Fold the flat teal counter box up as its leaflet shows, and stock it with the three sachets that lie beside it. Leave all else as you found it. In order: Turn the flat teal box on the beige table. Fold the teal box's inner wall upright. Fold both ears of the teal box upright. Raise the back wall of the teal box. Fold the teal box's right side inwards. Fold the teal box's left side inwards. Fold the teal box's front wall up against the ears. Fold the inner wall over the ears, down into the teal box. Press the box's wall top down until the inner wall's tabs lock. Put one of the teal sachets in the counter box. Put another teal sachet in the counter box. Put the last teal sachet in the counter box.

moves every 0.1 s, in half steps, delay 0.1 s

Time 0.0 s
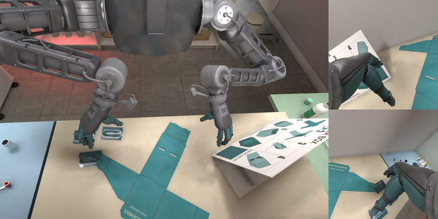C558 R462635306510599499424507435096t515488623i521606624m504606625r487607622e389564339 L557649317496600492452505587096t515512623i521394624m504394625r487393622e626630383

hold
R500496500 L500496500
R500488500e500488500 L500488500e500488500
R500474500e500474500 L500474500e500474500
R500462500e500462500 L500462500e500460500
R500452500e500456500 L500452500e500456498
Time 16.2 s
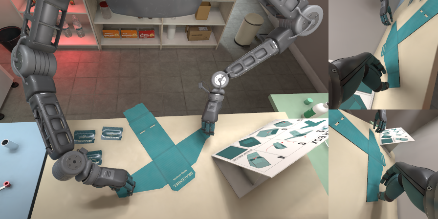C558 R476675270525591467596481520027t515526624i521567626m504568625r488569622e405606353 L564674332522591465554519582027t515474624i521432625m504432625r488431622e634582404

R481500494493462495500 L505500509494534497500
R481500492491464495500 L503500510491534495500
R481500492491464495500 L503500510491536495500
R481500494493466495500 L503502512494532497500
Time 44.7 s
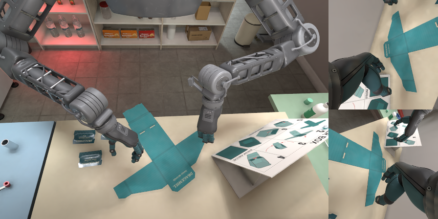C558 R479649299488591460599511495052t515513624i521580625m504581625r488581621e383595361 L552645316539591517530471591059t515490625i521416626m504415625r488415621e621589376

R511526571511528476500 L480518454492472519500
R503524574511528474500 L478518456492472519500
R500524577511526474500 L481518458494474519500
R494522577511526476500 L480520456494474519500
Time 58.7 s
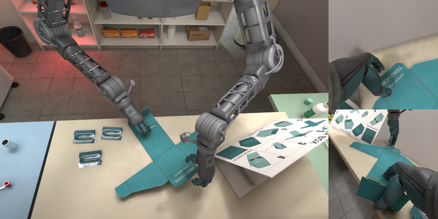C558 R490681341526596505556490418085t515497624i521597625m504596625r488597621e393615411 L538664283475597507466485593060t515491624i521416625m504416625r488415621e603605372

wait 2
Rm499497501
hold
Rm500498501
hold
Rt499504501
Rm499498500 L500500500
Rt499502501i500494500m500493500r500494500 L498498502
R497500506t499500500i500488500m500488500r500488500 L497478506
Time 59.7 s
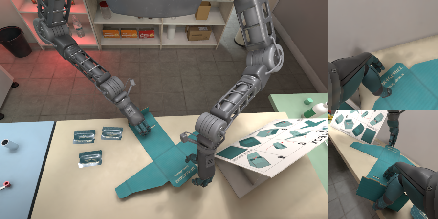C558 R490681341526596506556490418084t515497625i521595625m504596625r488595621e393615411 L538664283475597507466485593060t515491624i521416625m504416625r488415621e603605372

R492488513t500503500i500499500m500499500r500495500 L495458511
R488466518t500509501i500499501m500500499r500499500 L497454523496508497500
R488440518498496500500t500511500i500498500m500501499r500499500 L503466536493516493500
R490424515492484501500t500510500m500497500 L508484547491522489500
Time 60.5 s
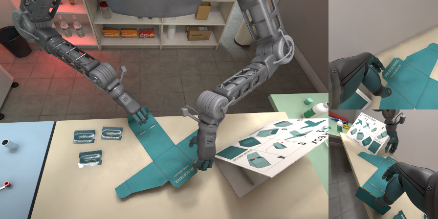C558 R486661340524597499573482434063t515508624i521585625m504586625r488585622e379605402 L540655298488599500488499599060t515491624i521416625m504416625r488415621e614601382

R484476421482466500500t500501500i500499500m500499500 L513500551488528485500e538474529
R481480416482466500500m500498500 L514500549488528487500
R481480416482466500500 L516504550488526487500
R481486418482466500500 L520508550488526487500
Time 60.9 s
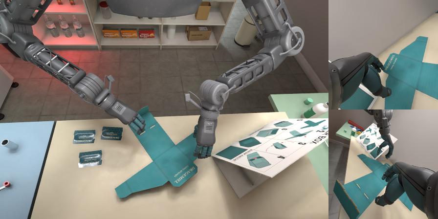C558 R482656322524597492588474460060t515510624i521584625m504585625r488585622e374595381 L544656309498600491510509599060t515491624i521416625m504416625r488415621e622596389

R483490415480468501500 L522508546488528487500
R485498415480468503500 L528510543488528487500
R487506417482466502500 L530512543488526485500
R487512417482464500500 L533514540488526485500
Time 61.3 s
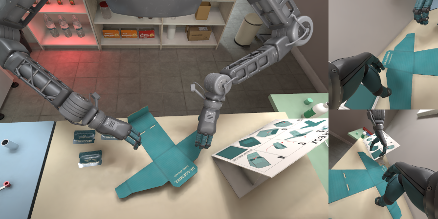C558 R479656305526595485595472485060t515510624i521584625m504585625r488585622e376591368 L550658318506598482530515594060t515491624i521416625m504416625r488415621e629589396

R487514417480464501500 L533516538488528487500
R490516419480466501500 L535516536488528487500
R489514417480466503500 L535518538488528487500
R487516417480466503500 L537518538488526487500
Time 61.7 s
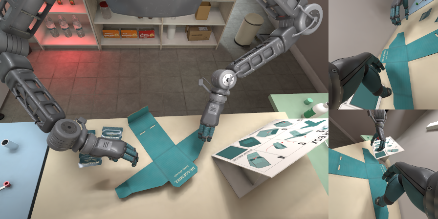C558 R477659289530593480595471510060t515510624i521584625m504584625r488585622e385597360 L556661324510596473547519586060t515491624i521416625m504416625r488415621e634582404

R487516417480466503500 L535518538488526487500
R488518419480466503500 L533520534488526485500
R488520421480466503500 L530524530488528485500
R490534437480466503500 L521534522488528487500
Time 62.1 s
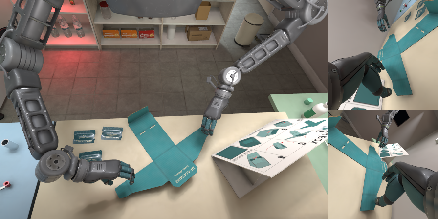C558 R475662272536590475590475536060t515510624i521584625m504584625r488585622e400599349 L563665331514592463565520574060t515491624i521416625m504416625r488415621e637576409

R493550459482466502500 L512542515488526487500
R494556481484472502500 L503542508491524489500
R495548493488480502500 L501536504493520491500
R498530498492490503500 L500522500495510495500
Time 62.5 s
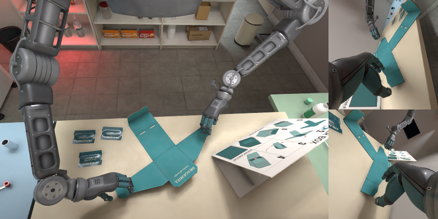C558 R475672266541587473580480556060t515510624i521584625m504584625r488585622e414599341 L565673333514588454578519560060t515491624i521416625m504416625r488415621e636578411

hold
hold
R498500500 L500500500500500500500
hold
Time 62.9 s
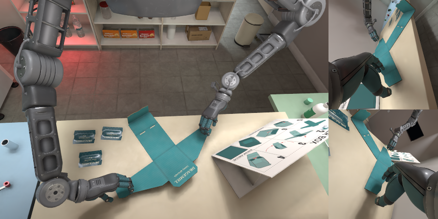C558 R475673266541587472580482558060t515510624i521584625m504584625r488585622e415599340 L565674333514587453579519559060t515491624i521416625m504416625r488415621e635579411

hold
R508514501497510488500 L498512500497502504500
R514528502495516480500 L496522501491506509500e493518507
R511536509499510480500 L494528503489508511500e489524511
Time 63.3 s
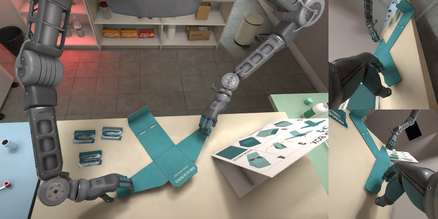C558 R477677267546583468582475552060t515510624i521584625m504584625r488585622e416602343 L564677333509586449579524556060t515491624i521416625m504416625r488415621e635581412

R507524507502500484500 L494522499491508511500e488524514
R509510505503496490500 L489514493495504507500
R513504510501496496500 L485506492
R516504514500498502500 L482502488500498500500
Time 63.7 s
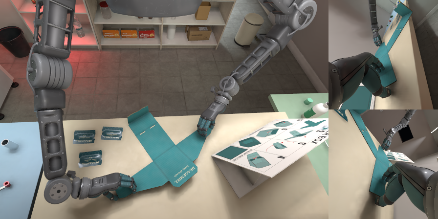C558 R479679269552580470579470554061t514509624i521584625m504584625r488585622e421602342 L562679332505584446580529553062t512492624i521416625m504416625r488415621e633585413

R516502512497502508500 L482502484503496496500t504498501
R518500512496506517500e456508522 L480500482511492489500
R520498512495508523500t503504500e452502520 L482500484516490484500t505494501
R519496510493508525500e458498515 L482498484518488482500t505491501
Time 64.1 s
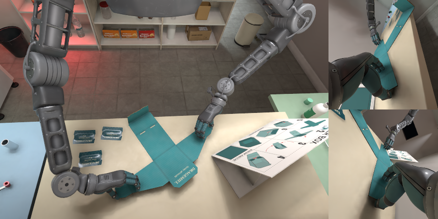C558 R481679270539585465584482551068t514501624i521584625m504584625r488585622e414604345 L560679329516587454578517560069t514500624i521416625m504416625r488415621e632586408

R520496512493506523500t503511501 L485496490516488482500t503490501i500502500m500501500r500506500
R520496512492506519500t503513501 L485494490516490484500t501481501i500507500m500504500
R520496512492506519500t503515500 L485494490514490486500t501472499i500511499m500506499
R520496512493506521500t504518500 L484494488516490484500t502470499i500510499m500505499
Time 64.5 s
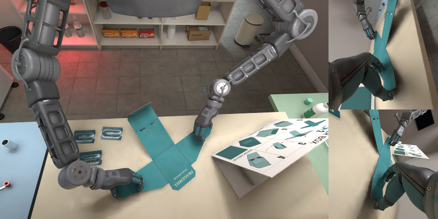C558 R482679271526587459588497548069t514500624i521584625m504584625r488585622e408603347 L559679328528589464575503566060t514496624i521423625m504419625r488421621e630588401

R522494513493506525500t504519500 L482494488518488482500t501495500i500493500m500496500r500494500
R520494514491506525500t503516500 L482494488520486479500r500494500
R520492514491506521500 L480494488518488482500t501511500e472522451
R518494512492504515500t501505500 L483494490514492484500t501505500
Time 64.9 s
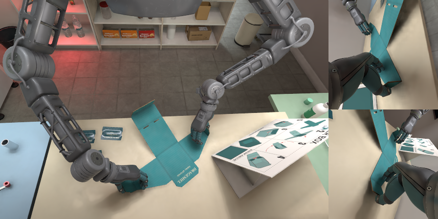C558 R486677273508587452589516543053t517516624i521584625m504584625r488585622e406600345 L556678325543588479567484573064t515495624i521416625m504416625r488415621e626592392

R511496507497504508500t500503500 L491496493
Rt500502500 L496498499t501497500
R502500502500500500500t500501500 Lt500495500
R502500502t500499500 Lt500494500i501499500
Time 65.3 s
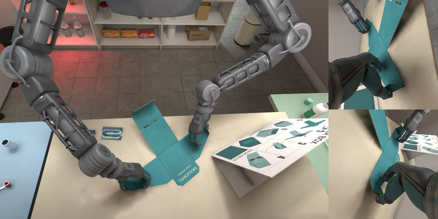C558 R486677274505587451589519542055t516515624i521584625m504584625r488585622e406599345 L555677325545587481566481573065t515496624i520417625m504416625r488415621e624593389

Rt499499500 Lt500493500
Rt499499500 Lt500492500
Rt499499500 Lt500492500i501498500
Lt500492500
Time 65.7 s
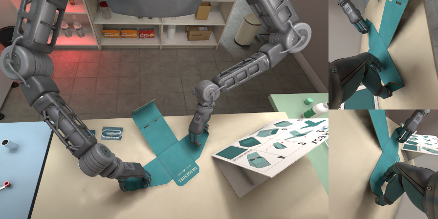C558 R487677274505587451589518542059t515511624i521584625m504584625r488585622e406599345 L555677325545587481566482573063t515493624i521415625m504416625r488415621e624593389

hold
Rt500501500 Lt500493500
Lt499494500
Lt499494500i500501501
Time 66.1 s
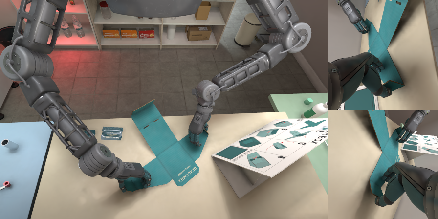C558 R487677274505587451589518542060t515509624i521584625m504584625r488585622e406599345 L555677325545587481566482573061t516491624i521414625m504416625r488415621e624593389

hold
R504500503 L494500499
R511500511 L485498494500500500500
R518498518498500502500 L479498491497500504500i501501500
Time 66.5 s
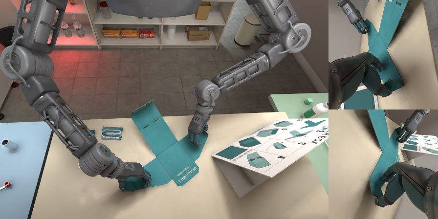C558 R488677275505587451589519542062t514508624i521584625m504584625r488585622e406599345 L553677324545587481566482573059t514490624i521416626m504416625r488415621e624594389

R525496521497504508500 L479500491493502507500
R529496521493506511500t501504500 L483504492491506509500
R531498524493506511500 L485508494491508509500t501497500i500500499
R530500526499502504500t502504500e506500497 L487510496490508513500
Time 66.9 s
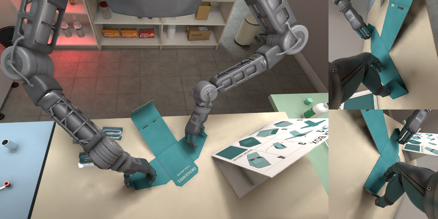C558 R492676278498585448588526539061t514508624i521584625m504584625r488585622e407600345 L550678322540588475569489571058t514489624i522416626m504415625r488415621e623595389

R530502528503498494500t502504500e504502499 L490512499484512518500
R527504525508492485500 L494512503482514518500
R521510526513486478500 L499512506484512516500t502498500
R512514519517484474500 L501510504489508511500
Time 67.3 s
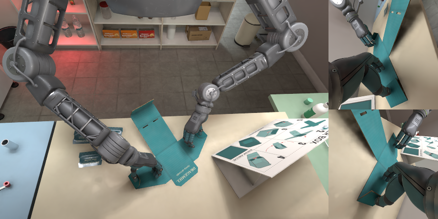C558 R498677284508588453588516545060t515509624i521584625m504584625r488585622e407600345 L548679322526589462575505566059t513490624i522416625m504415625r488415621e625595395

R503516510519482471500
R499518506517484474500 Lt505497501
R496514502513488478500 L504510499
R496510502508492485500t501502501 L504510499498500502500t506497501
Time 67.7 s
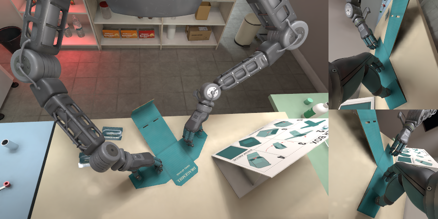C558 R499679286530589465583493555060t514510624i521584625m504584625r488585622e410604348 L547679322524589460576508564060t512491624i522416625m504415625r488415621e625594396

R496508501505494489500 L506512501497502504500t507497501
hold
R498512502504498498500 Lt508496500
R498510502t504502500 L506512501499500504500t509497500
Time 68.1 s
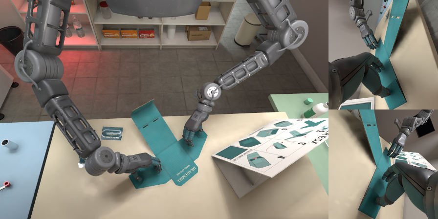C558 R499679286533588467582490556059t512510625i521584625m504584625r488585622e410605348 L547679322523588459577509564060t512491624i522416625m504415625r488415621e625594396

Rt505502500
Rt506501500 Lt510497501
Rt507501500 Lt511498501
R492498501502500500500t508488500i500512500m500512500r500511500 L509502505
R481478496502502500500t508485500i500513500r500512500 L514484514500500502500
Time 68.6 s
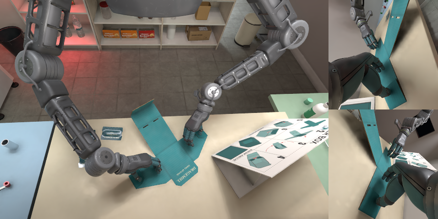C558 R499679286534588467582490557065t514508624i521587625m504588625r488588622e410605348 L548679322523588459577509563058t514489624i522416625m504415625r488415621e626594397

R468454488t507484500 L517466524t510499500
R463436480502500498500t503490499m500503500 L519450524498502502500t505501500
R463430480503500496500t497499500 L525442521496502502500t501501500
R466428488507500491500t495504500e461474497 L529434523495504505500t494502500
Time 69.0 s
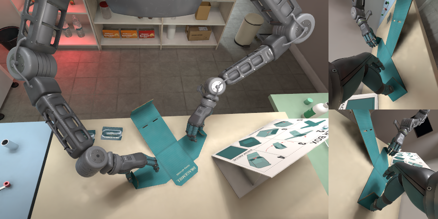C558 R492668283534588468582488556089t520492624i521597625m504597625r488597622e403601348 L552670327521588458577511562058t524489625i522416625m504415625r488415621e632586401

R473440508511508491500 L522438515497498508500t492502499
R481458529515522494500 L508450499502488512500
R490472546520532495500t499501500 L492464483508480513500t497501500
R493478553520534495500 L483474476512474515500
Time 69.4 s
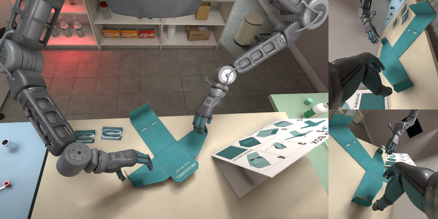C558 R488659286535589472587480546085t516497624i521597625m504597625r488597622e393597352 L555660329517590459573516566059t516490624i522416625m504415625r488415621e635579404

R495478553518534496500 L480476470514472512500e488516469
R495480553518534496500 L480478468514472512500
R495482555520534495500 L480480468514472512500
R497486557520534495500 L482482468514472514500
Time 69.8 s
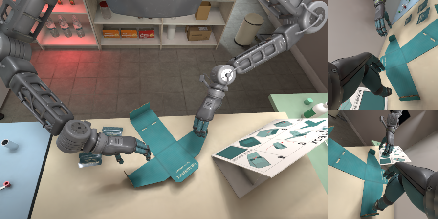C558 R486654297531592476594474520085t515497624i521597625m504597625r488597622e383594360 L551655323515595471558515580060t516491625i522416625m504415625r488415621e633583398

R499490557518534496500 L484484468514472512500
R503494556520534495500 L488488465512472513500
R505496558520534495500 L488492465512470513500
R508500560520532495500 L489494463514470512500
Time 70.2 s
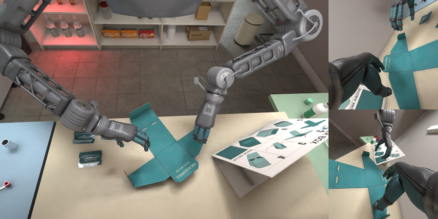C558 R486652309528594481595470493085t515497624i521597625m504597625r488597622e376590366 L547652317510598483539512591060t516491625i522416625m504415625r488415621e629587392

R508502560520532495500 L489496461514472514500
R510504559520534495500 L493498459512472513500
R510504561520534497500 L495502460512472513500
R510504561520534497500 L495504460514472512500e476514469
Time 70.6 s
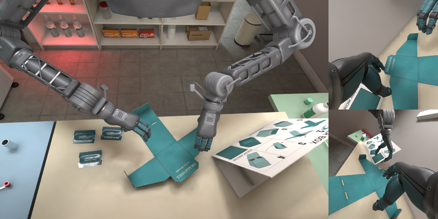C558 R487653321527596488590471467085t515497624i521597625m504597625r488597622e374594376 L545651309503600494519506598060t516491625i522416625m504415625r488415621e624592386

R507504558518534498500 L497506458514472514500e476514469
R507504558518534496500 L496506456512472513500e474516471
R508504560518534496500 L497508460512472513500
R508504560520534497500 L497506458514472512500
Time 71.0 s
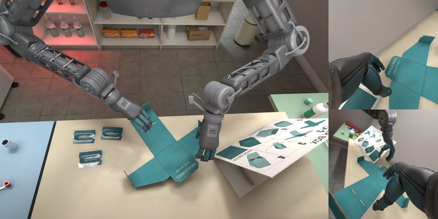C558 R489653335527596495576476440085t515497624i521597625m504597625r488597622e376601391 L544653300492600504496496600060t516491625i522416625m504415625r488415621e619595380

R509506557520534497500 L497506458514472514500
R509510553518534498500 L497506458512472513500
R506526546514528496500 L497510462512472513500
R502552534508518497500 L497512464514470512500
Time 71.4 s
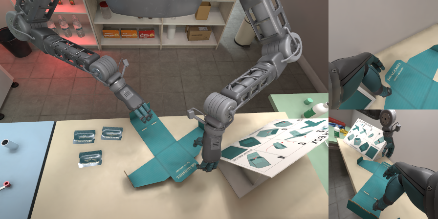C558 R490656346528596501560483421085t515497624i521597625m504597625r488597622e382607407 L543654292481598511477485596060t516491625i522416625m504415625r488415621e613598375

R501574520502510498500 L496524470511476511500
R501584510498504498500 L497544476505486507500
R501578506 L500556488502494502500
R498560502498500498500 L499550494500498500500
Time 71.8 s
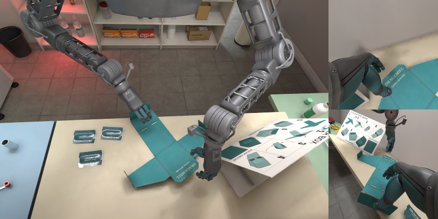C558 R490669349530596500556483419085t515497624i521597625m504597625r488597622e386610414 L542660287474596514467478592060t516491625i522416625m504415625r488415621e607602373

R498536498 L500532498
hold
R502504500
hold
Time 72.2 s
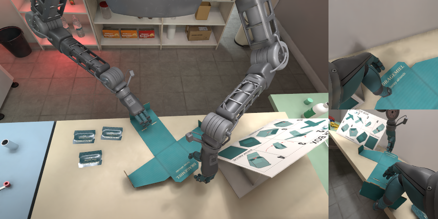C558 R490676349530595499555482419085t515497624i521597625m504597625r488597622e387610415 L542666287474596514467478592060t516491625i522416625m504415625r488415621e606603373

R500500500 L500500500
R499506494498502500500 L496504501502500500500t499495500i499506500m500505500r500505500
R498522486498504498500 L488510503502500502500e495498493
R502530482502502500500 L485506506504500501500i500505500m500505500r500505500e495498493
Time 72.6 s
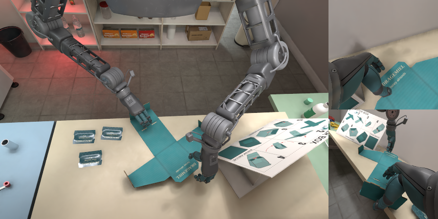C558 R490678348531595498554481418085t515497624i521597625m504597625r488597622e389611415 L541667287474595515467477592052t515487625i521421625m504419625r488419621e605603373

R506524481509498505500 L487498508504502501500t500496500i500505500m500505500r500505500
R510514483511496509500 L488478514501500504500t500496500i500505500m500505500r500505500
R509508489511498509500 L485458524493496507500t500496500i500499500m500505500r500505500
R506506497507498507500 L480448537487494508500t500496500i500499500m500505500r500505500
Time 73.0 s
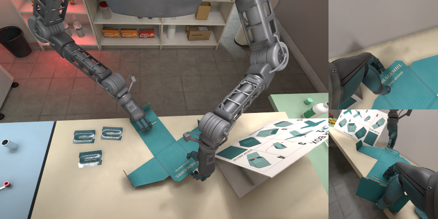C558 R492681344527596504556488418087t515495624i521597625m504597625r488597622e390614408 L538663290471595514467477592043t515483625i521424625m504425625r488425622e607603374

L477442543481492508500t500496500m500505500r500505500
Rt499503501 L474444548477490507500t500495500m500505500r500505500
Rt499504501 L469452554474488505500t500495500m500505500r500505500
L463462557474488503500t500495500m500505500r500505500
